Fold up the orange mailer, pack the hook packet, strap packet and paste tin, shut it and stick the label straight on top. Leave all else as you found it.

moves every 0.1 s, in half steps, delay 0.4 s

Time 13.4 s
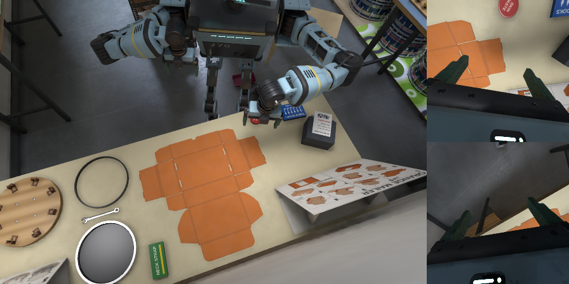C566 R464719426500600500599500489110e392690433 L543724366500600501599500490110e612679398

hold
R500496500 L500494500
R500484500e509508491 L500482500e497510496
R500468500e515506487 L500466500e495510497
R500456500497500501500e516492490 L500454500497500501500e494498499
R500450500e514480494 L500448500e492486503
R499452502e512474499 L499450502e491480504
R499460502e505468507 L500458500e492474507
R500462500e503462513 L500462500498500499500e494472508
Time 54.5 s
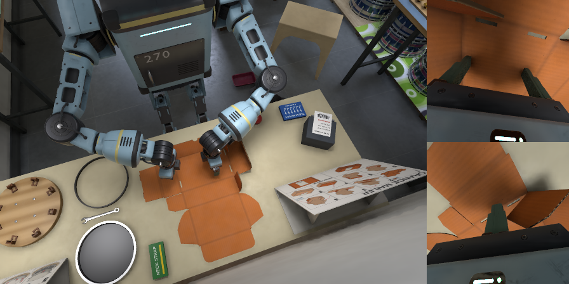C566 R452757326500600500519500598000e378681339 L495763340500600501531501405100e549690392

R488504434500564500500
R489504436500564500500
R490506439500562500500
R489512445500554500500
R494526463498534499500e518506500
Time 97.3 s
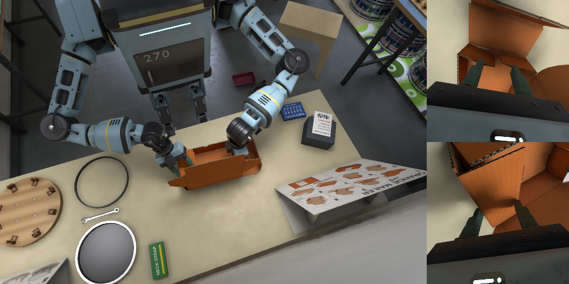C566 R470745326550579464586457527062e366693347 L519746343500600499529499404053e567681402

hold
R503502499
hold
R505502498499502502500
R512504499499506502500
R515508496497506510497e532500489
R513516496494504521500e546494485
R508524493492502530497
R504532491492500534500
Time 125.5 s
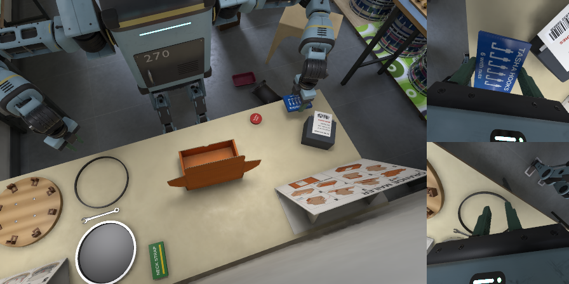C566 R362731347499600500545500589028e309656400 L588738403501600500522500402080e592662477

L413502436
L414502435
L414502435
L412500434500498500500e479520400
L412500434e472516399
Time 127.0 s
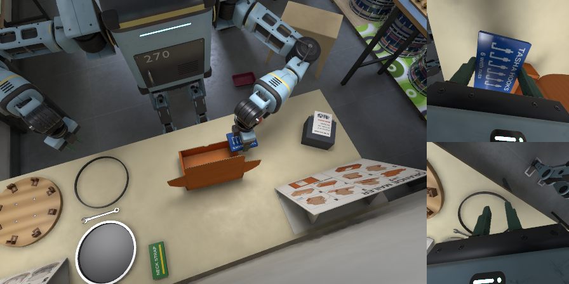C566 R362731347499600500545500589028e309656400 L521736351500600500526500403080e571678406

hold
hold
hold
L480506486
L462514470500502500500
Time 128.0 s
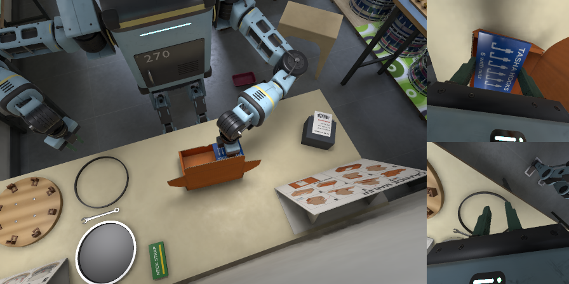C566 R362731347499600500545500589028e309656400 L508738342500600500525500403080e560680396

L503566499e488528505
L500552500e491524504
L500536500500500500513
L500516500
hold
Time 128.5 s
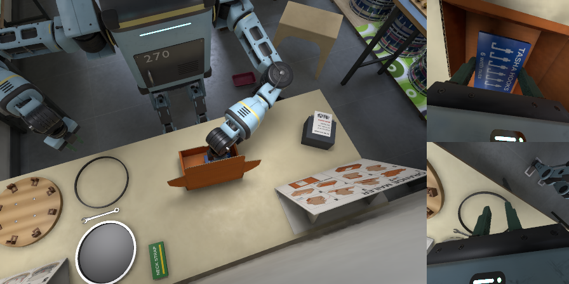C566 R362731347499600500545500589028e309656400 L502755337500600500524500403080e552688393

hold
hold
hold
R532500485496514496540 L500470500
R567500469489528490540 L500436500
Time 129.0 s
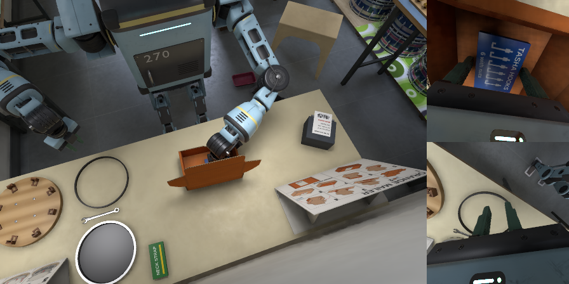C566 R362731347499600500545500589028e309656400 L502762337500600500524500403093e551690394

R589502460486534488540 L500410504
R598502457484538487533 L501406516
R599502454482540487500 L517416533500494500500
R599500454482542487500 L535436551500488500500e555468532
R599500454482542487500 L555464565500482500500e567478549
R600498452482540487500 L568486574502478501500
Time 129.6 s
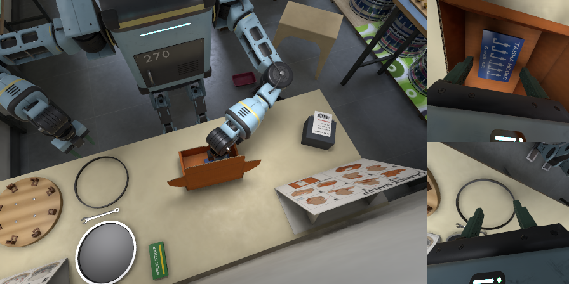C566 R377732341505600492562503579074e313660388 L502748338500600500524500403093e555683393

R599500454482540487500 L575498578502474501500
R597500454482540487500e570528423 L575496578502474501500
R588500459484538487500 L573494577502476501500
R574498463486532488500 L573494577502476501500
R544500479493518492500 L573496577500476500500
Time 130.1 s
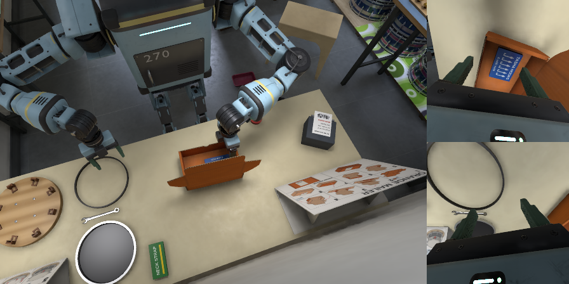C566 R404732328511596473587504549085e327669366 L514736353500600500538500407093e573679408

R514500494497506496500 L573496577501476498500
L573494577503476499500
L572496579502476501500
L573496577500476500500
L574496575500476500500
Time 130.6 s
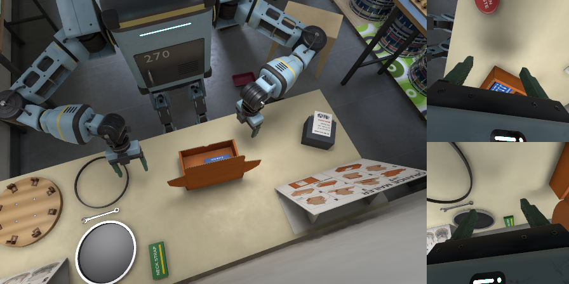C566 R422732320511591460597499524085e340674355 L534734374500600499558499419093e588676434

R500500500 L574494575502476501500
L573494577502476501500
L573494577500476500500
L572496576501476498500
L569496572501476498500
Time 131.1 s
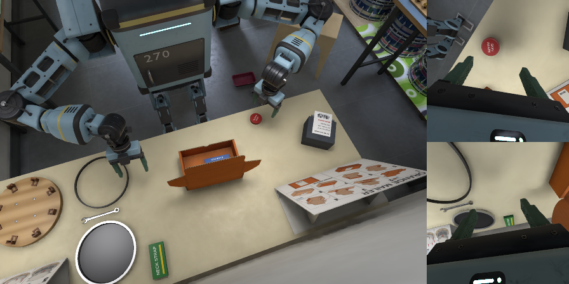C566 R422732320511591459597499524085e340674355 L554733395500600500575500434093e593667464

L561496562500480500500e474470579
L538496537500488500500e483482543
L512498513e494496513
hold
hold
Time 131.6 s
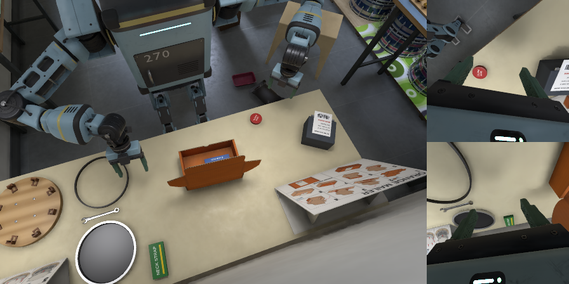C566 R422732320511591459597499524085e340674355 L573731415500600500588500452093e588656490

L500500500 B501500500
B508500500
B517500500
B520500500
B513500500
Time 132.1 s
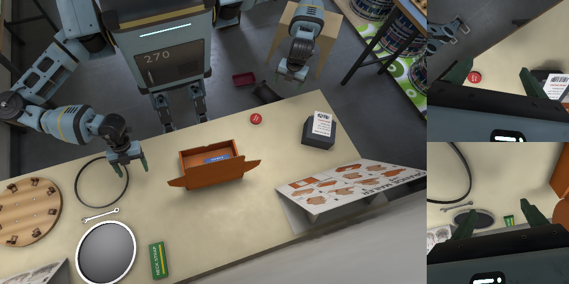C566 R422732320511591459597499524085e340674354 L576731418500600500589500455093e587655491

hold
hold
hold
hold
hold
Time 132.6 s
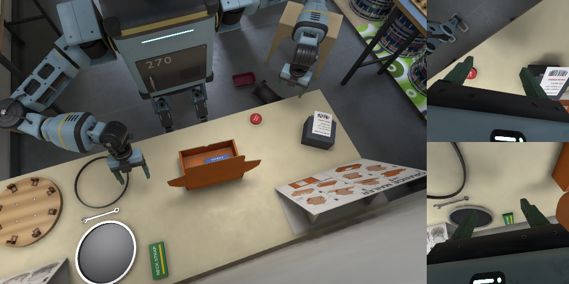C566 R425733312511591460597499524085e342674348 L578732410500600501589500455093e589655485

hold
hold
R511500465
R524500425
R533500403
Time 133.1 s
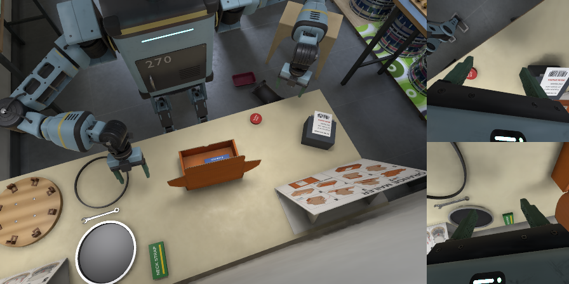C566 R424732313511591459597499524085e342674348 L578731412500600500589500455093e589655485

R536500397
R536500393e560498465
R534498392e566496466
R534498392e572498469
R537498391e578500470
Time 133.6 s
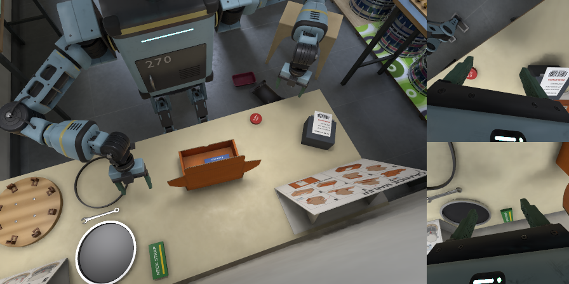C566 R429733298510591460597500524085e351675342 L578731412500600500589500455093e589655485

R536500393e586500471
R533502398e590500476
R525518423496500500500e576508487
R514542453e555518496
R505538480
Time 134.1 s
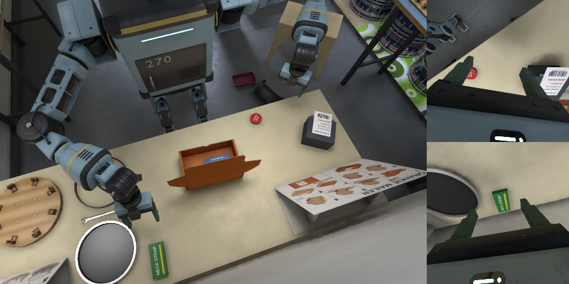C566 R439733269510591460597500524085e372675334 L578731412500600500589500455093e589655485

R501516494
hold
hold
R499534497
R499566493
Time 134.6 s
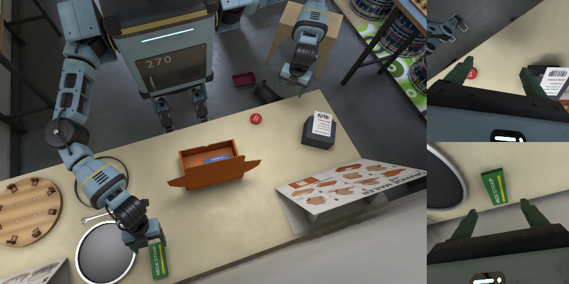C566 R444740255510591459597500524085e385677332 L578731412500600500589500455093e589655485

R499586493
R500582491
R498572495
R499552497
R500526500
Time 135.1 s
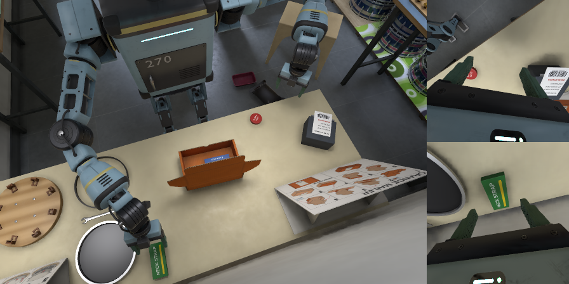C566 R444749254510591459597500524085e389683333 L578731412500600500589500455093e589655485

hold
hold
R498500499500500500464
hold
hold
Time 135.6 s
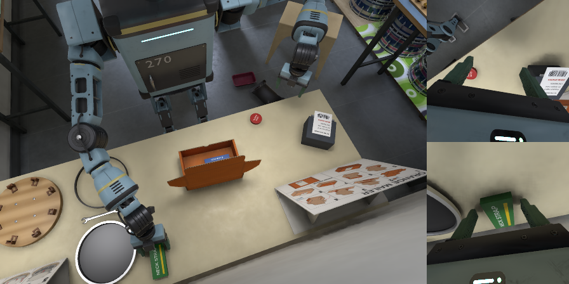C566 R443763254510591459597500524085e394689335 L578731412500600500589500455093e589655485

hold
hold
R500500500500500500492
hold
hold
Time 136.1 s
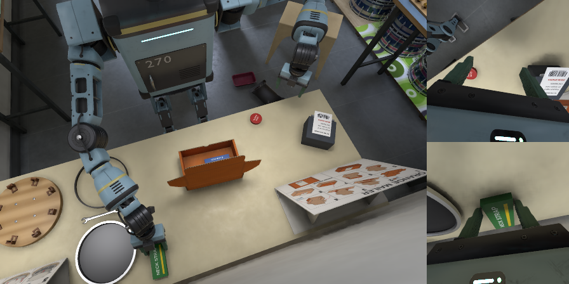C566 R443763253510591459597500525055e394689335 L578731412500600500589500455093e589655485

R502468501500500500504
R501434503e467464486
R500406500
R497402505503498499500
R496404518503490499500
R490422538500480500500
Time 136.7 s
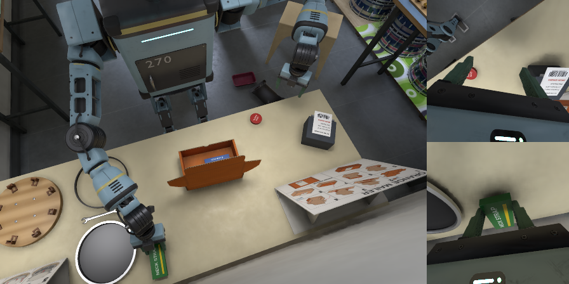C566 R444756253510590458597500524054e391685334 L578731412500600500589500455093e589655485

R480456566500462500500
R472486591502448501500e392490524
R468502605502440501500e392492533
R469504607500438500500e402494540
R470502608500438500500e411494543
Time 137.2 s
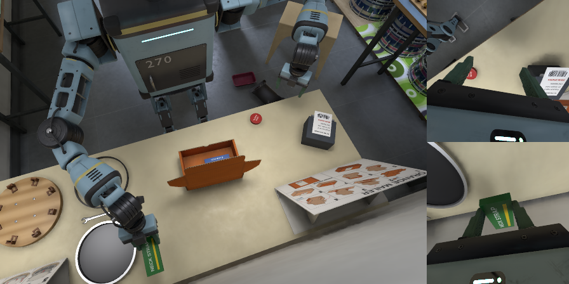C566 R441735261517590461592500539054e374676334 L578731412500600500589500455093e589655485

R474504610502440501500e423494542
R478506612502440501500e433494540
R480502611503438499500e442492540
R492504614502436501500e456494534
R508504614500436500500e473496522
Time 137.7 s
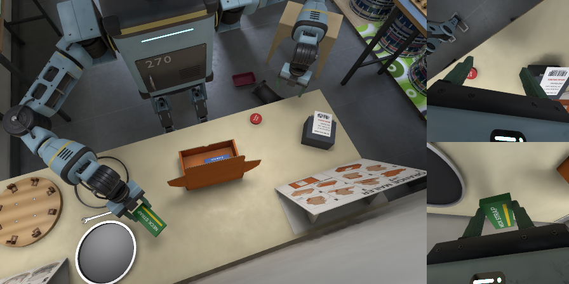C566 R433734289534591475558501582054e349674344 L578731412500600500589500455093e589655485

R528506610502436501500
R543506602502440501500
R565506584500450500500
R583508562500464500500
R597506533502482501500
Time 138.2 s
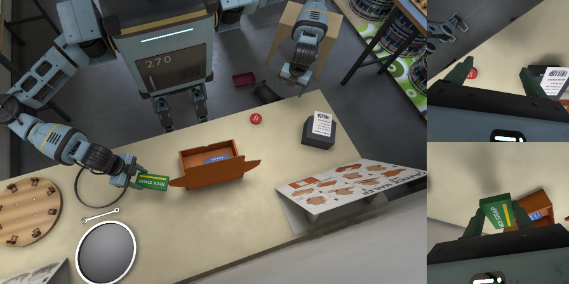C566 R432735319542591498504500600054e339673351 L578731412500600500589500455093e589655485

R601506513e589516453
R595504503e585510460
R580504500
R545502500
R515500501
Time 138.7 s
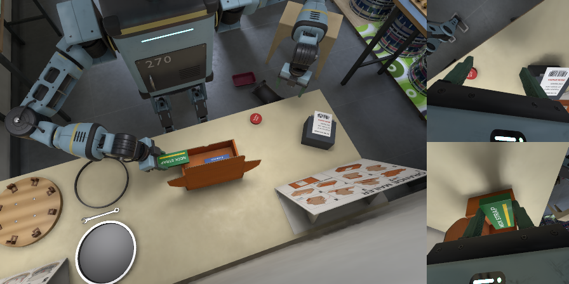C566 R455736333540591510477499597054e356678340 L578731412500600500589500455093e589655485

hold
hold
R531504500
R567506505
R592510508
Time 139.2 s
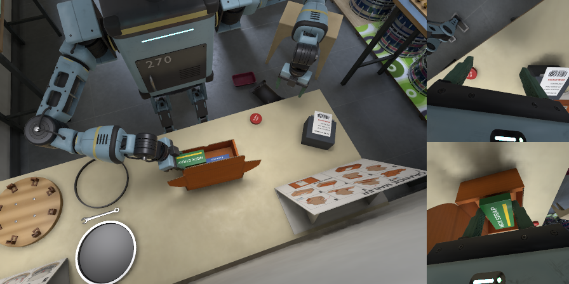C566 R466737334541591510477500597054e366680337 L578731412500600500589500455093e589655485

R599514507498500499500
R591530505
R572550503e575522502
R542570501
R514578498
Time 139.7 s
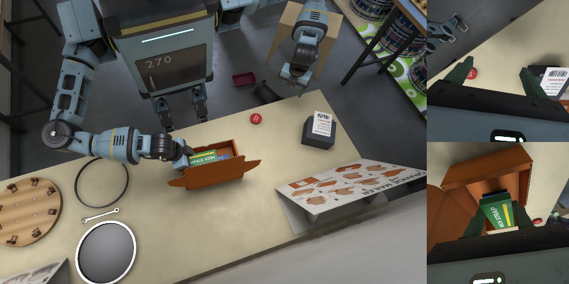C566 R483739335541591510477499597054e383683334 L578731412500600500589500455093e589655485

R498568499
R496546498500500500514
R499524497
hold
hold
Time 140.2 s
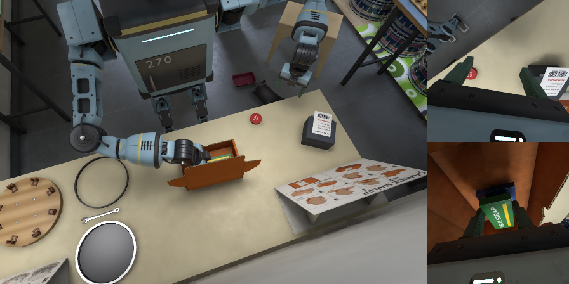C566 R493756336541591510477500597054e395691336 L578731412500600500589500455093e589655485

hold
hold
R499472502 L476504486500520500491
R498438504 L450506470500540500500
R496410509 L431506459500552500500
R485406517500502500500e479450483 L425508453500556500500
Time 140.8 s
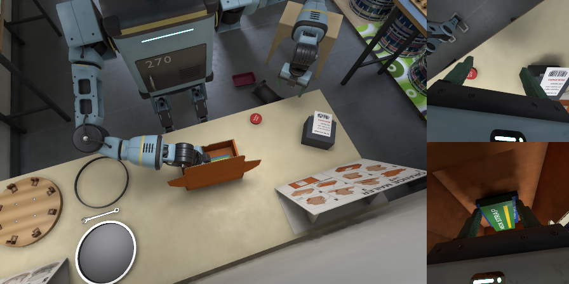C566 R493758336541591511477499597068e395692337 L578731412500600500589500455093e589655485

R452430516500506504500 L423510453500558500500
R417462510500512509500 L425510453500560500500
R396484506502516510500 L424510455500560500500
R391492504504518511500 L428514460498556499500
R389496503503518513500 L454530472498536499500
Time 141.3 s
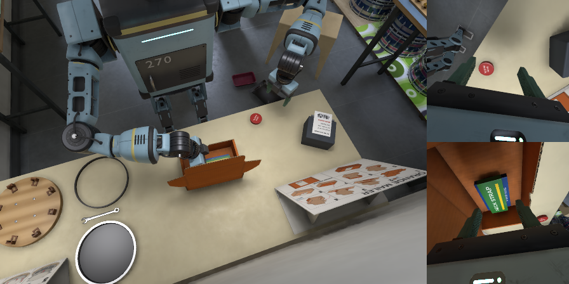C566 R489739338540591509479500598068e389682333 L561733402500600500560500420084e594662469

R389496503503516513500 L478544487500516500500
R389496503504516511500e408476528 L493534496
R388498504504518511500e409474535
R388496504501518512500
R389496503501516512500
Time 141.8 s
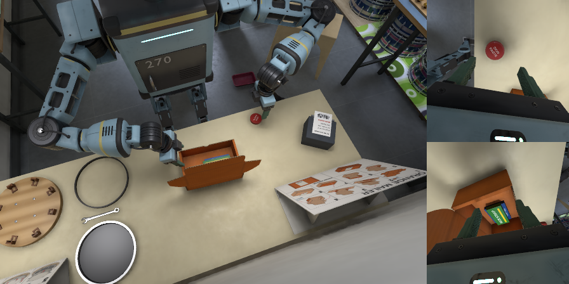C566 R460735339532595504495497600068e365678337 L546740393500600500524500403084e595672451

R389498503503516513500
R391496504503518513500
R391494504502518510500
R388496504502516510500
R391496504503516513500
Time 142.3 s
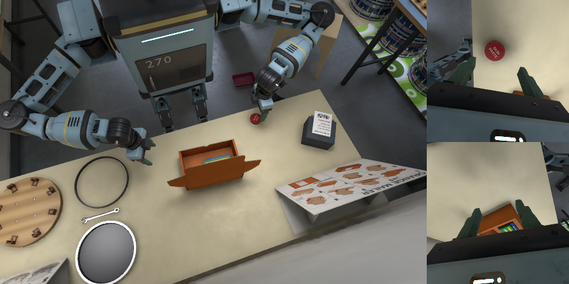C566 R430734339523597501511496599068e341672349 L546742393500600500523500403084e594673451

R391496504503518513500
R391494504502518510500
R391494504502516510500
R391494504501516512500
R391496504503518513500
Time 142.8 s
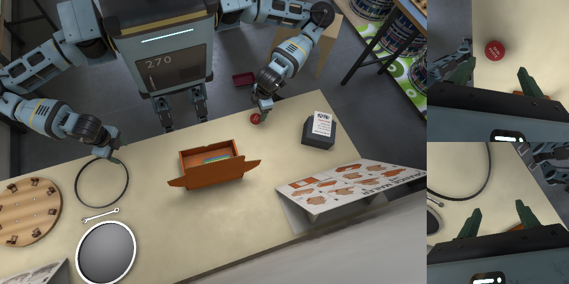C566 R400733340512599500527497596068e322665368 L546741393500600500523500403084e594673451

R395496504502516510500
R409496504502514510500e484486559
R445496502
R482498500
hold
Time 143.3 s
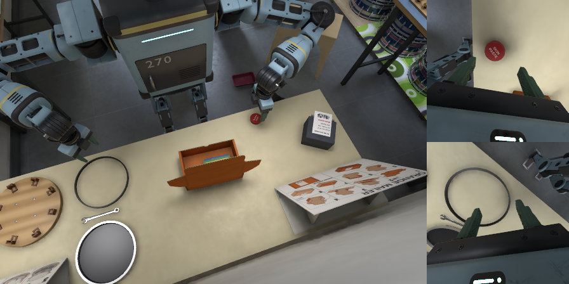C566 R371731341503600500542499591068e312657390 L546741393500600500523500403084e595673451

hold
hold
hold
R500500500500502500500 L502528505
L504560511e497510501
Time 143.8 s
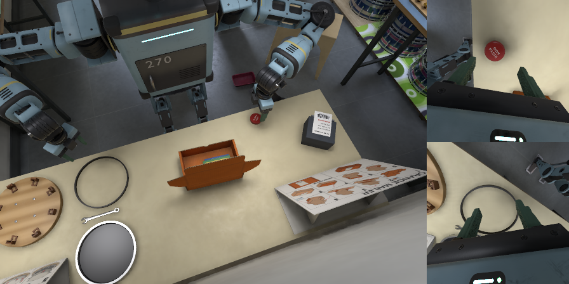C566 R364731341500600500545500589068e311656394 L546742393500600500523500403084e594673451

L503576513
L503574508
L501566507
L501548503
L500526500
hold
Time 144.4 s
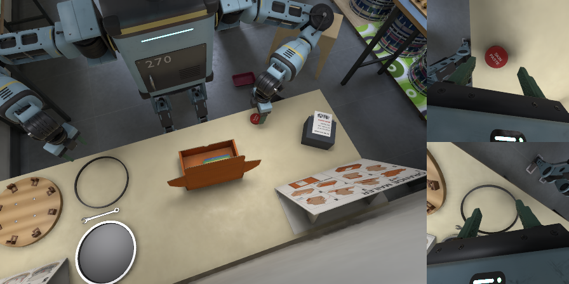C566 R364731341500600500546500589068e311656394 L547754395500600500523500403084e594676451

hold
L500498500500500500464
hold
hold
hold
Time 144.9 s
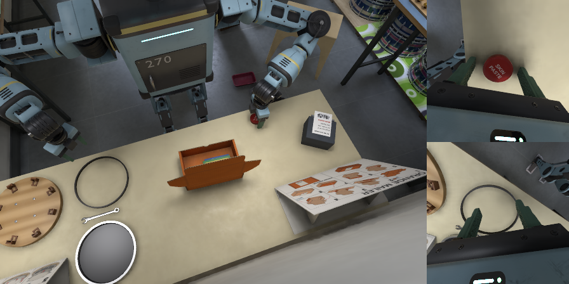C566 R364731341500600500546500589068e311656394 L547763395500600500523500403084e593679450

hold
hold
hold
L500500500500500500490
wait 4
L500468500
L500434500
L500410500
L498402499
